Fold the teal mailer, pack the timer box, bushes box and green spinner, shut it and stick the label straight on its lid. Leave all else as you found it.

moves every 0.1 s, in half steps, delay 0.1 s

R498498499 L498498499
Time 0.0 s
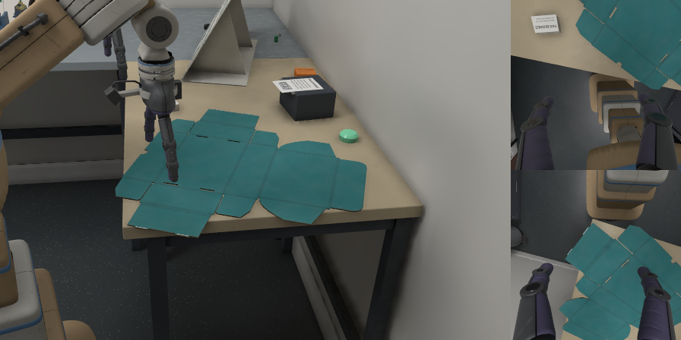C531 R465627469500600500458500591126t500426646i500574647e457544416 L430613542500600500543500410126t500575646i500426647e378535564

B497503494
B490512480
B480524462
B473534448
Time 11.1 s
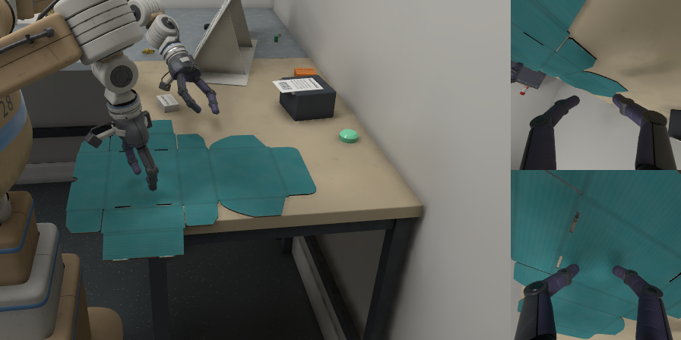C531 R453652489515598510442500581051t500466646i500533646e451558435 L479645556552553433553542574050t500534646i500467647e391592623

L512498503448466526500
L512498503448466524500
L512498503450464524500
L512496501450466524500
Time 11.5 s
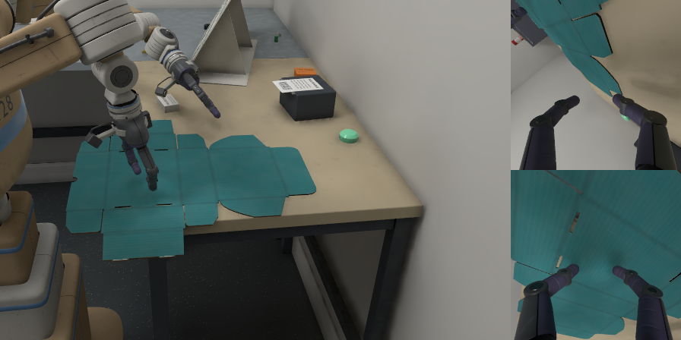C531 R453652489515598510442500581051t500466646i500533646e452558434 L481645557559540430528572564050t500534646i500467647e388599624

L510496501450466524500
L508498500457470522500e497520497
L506498500466476518500
L504496499481488510500
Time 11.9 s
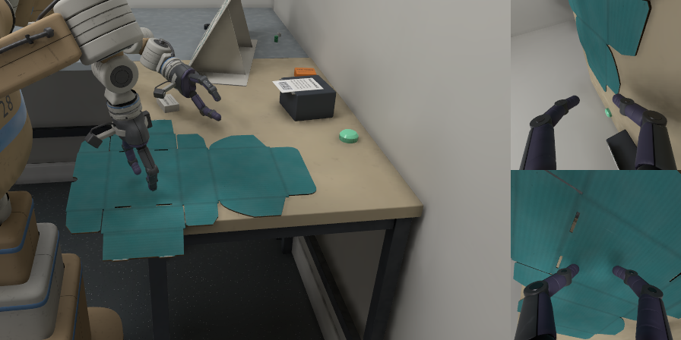C531 R453652489515598510442500581051t500466646i500533646e452559434 L484645558571527435498593536050t500534646i500467647e385605624

L500496498493496502500
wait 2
R499498498
hold
R501498496
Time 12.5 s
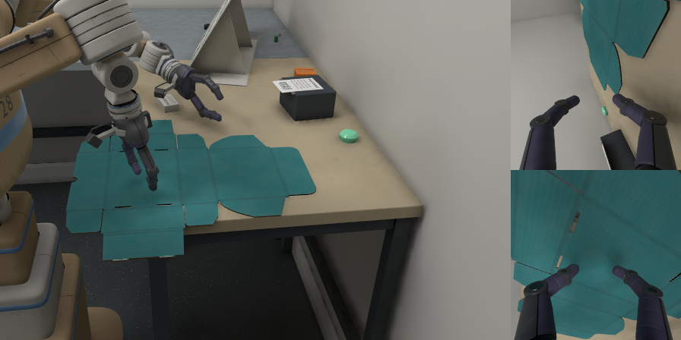C531 R453652489515598510442500581051t500466646i500533646e451559434 L485645558572525436494595530050t500534646i500467647e385606624

L501498496
R499498496
hold
hold
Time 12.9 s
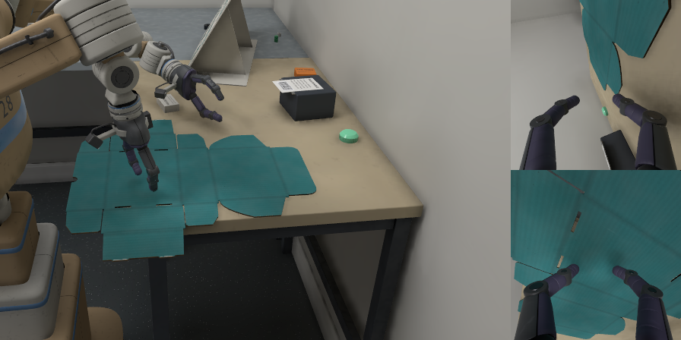C531 R453652488515598510442500581051t500466646i500533646e452559434 L485645557572525436494595530050t500534646i500467647e385606624

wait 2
L502496499 B499500500
L506496500 B496500500
L508496500 B494500500
L510496501 B492500500
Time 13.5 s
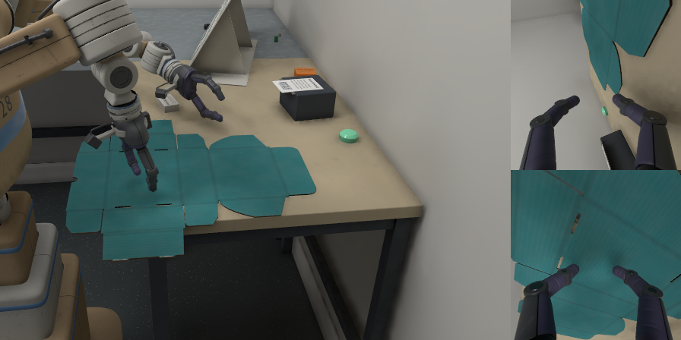C531 R452652488514598510442500581051t500466646i500533646e451559434 L485645558572525436494595530050t500534646i500467647e385606623

L516496502 B491499501
L520496501 B490499501
L522496502 B488500500
L526496505 B487500500
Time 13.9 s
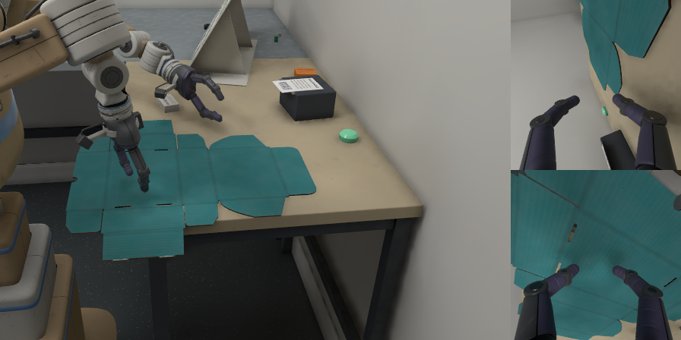C531 R448652487515598510441500581051t500466646i500533646e448559433 L485645557572525436494595530050t500534646i500467647e384606621

L528496505 B485499501
L528496503 B485499501
L529496501 B484500500
L530498504 B483500500
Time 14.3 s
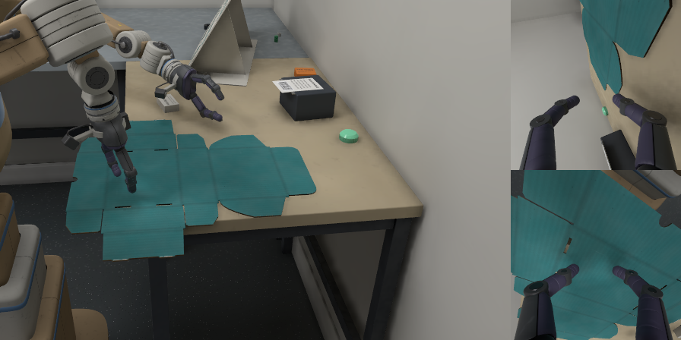C531 R443652486515598510441500581051t500466646i500533646e442559432 L485645558572525436494595530050t500534646i500467647e382607618

L532498504 B482499501
L532496504 B483499501
L530494504 B484499500
R501498498 L530496504 B484500500
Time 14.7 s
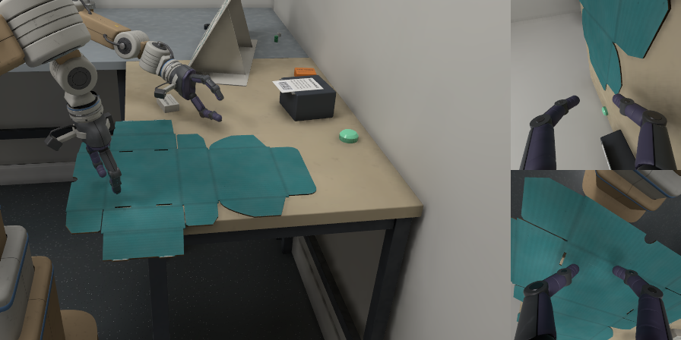C531 R435652485515598510441500581051t500466646i500533646e435559431 L485645557572525436494595530050t500534646i500467647e380608613

L530496506 B484500501
L526496505 B485500501
L524498502 B487499501
L523496500 B488499500
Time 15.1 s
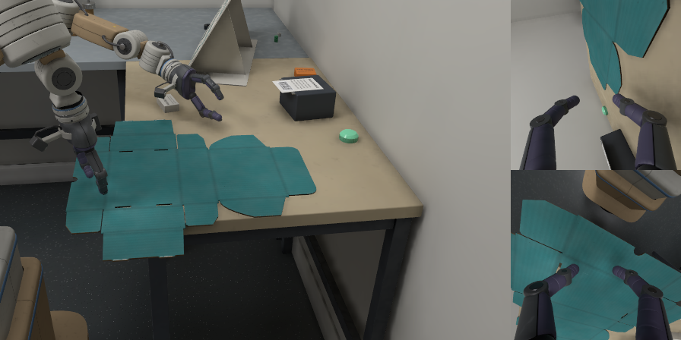C531 R430652484515598510441500581051t500466646i500533646e429559429 L485645558573525436494595530050t500534646i500467647e379608609

L518496501 B489499500
L514496502 B491500500
L512496503 B493500500
L510496501 B495500500
